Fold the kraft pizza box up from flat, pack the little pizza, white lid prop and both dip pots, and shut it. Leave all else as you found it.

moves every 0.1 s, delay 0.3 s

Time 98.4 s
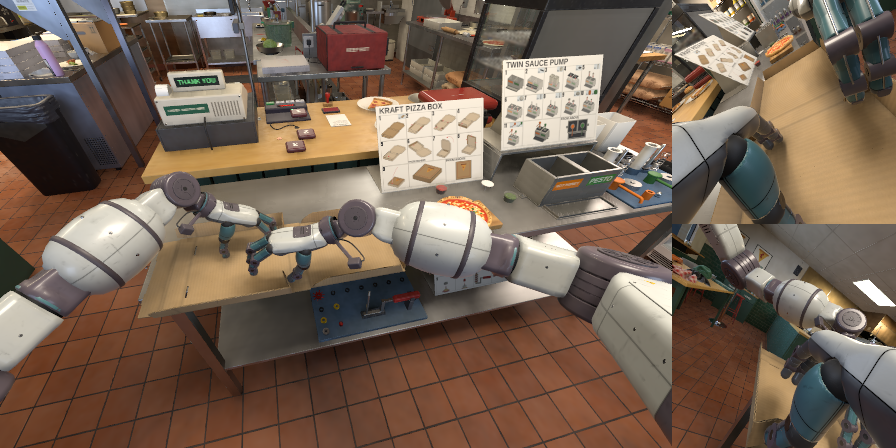C543 R463638354453588498412453497073t521509653i530603654m506603654e614599313 L439651386502600502410503457119t522512651i530370653m506370655e373602274 E489542

R489505486t501496500i500505500m500505500 Lm500505502
R493505489t501496500
Rt502497500
R499497498499502499500t504498500i500502500m500502500
R500485499499505497500t505495500i500505500m500505500
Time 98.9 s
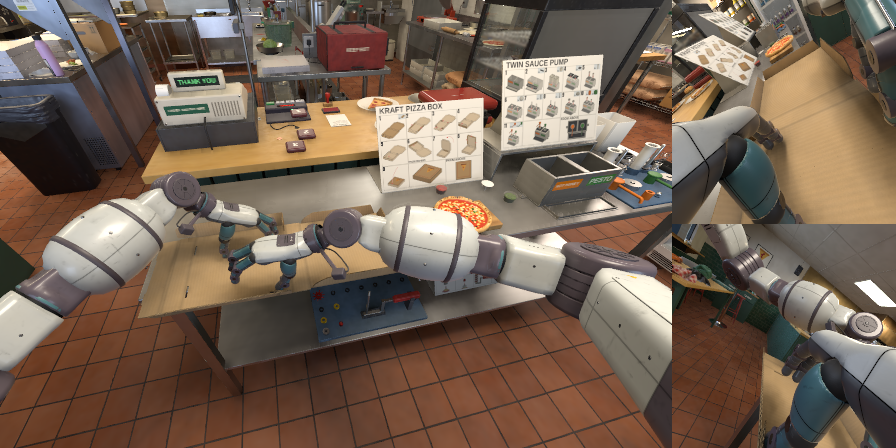C543 R455639348453588498412453496085t519504653i530610654m506610654e609599316 L439651386502600502410503457119t522512651i530370653m506370655e373602274 E489542

R500473497498508494500t506491500i500509500m500509500e504477510
R499467496497512491500t504487499i500511500m500511500e500485508
R499475497497515489500t502487498i500509500m500511500e495493507
R498492500497516488500t499492499i500509499m500510500
R497508503497516488500t498497499 Lm501504501
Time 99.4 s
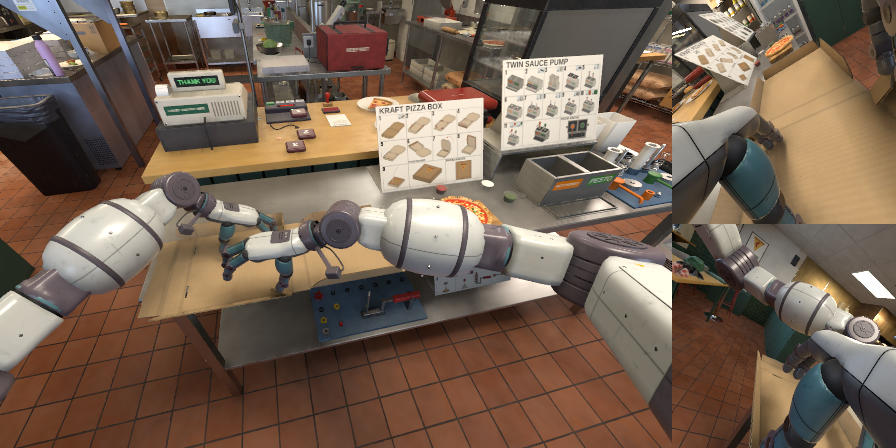C543 R455632345458591500409458504102t523495653i530618654m505618654e610594318 L439651386502600502410503457119t522512651i530370653m506370655e373602274 E489542

R495517503496516488500t498501500 Lt502496501
R494519503497516488500i500501500
R493519502497516488500
R492519501497516488500
R491519501497516488500
